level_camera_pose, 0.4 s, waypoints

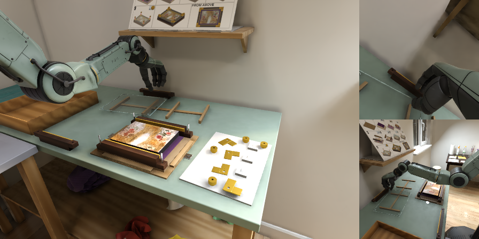R -135 326 985, 8 98 16, 44 -17 88, 26, tips 19 34 149, 27 78 150, 5 79 150, -16 79 145. Base. Camera 411, -2 46 89, 100 3 0
R466582496508598516544483588026t500500500i500500500m500500500r500500500 B500500500

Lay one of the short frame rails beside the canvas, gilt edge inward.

R468585512509598519544479588026m500499500
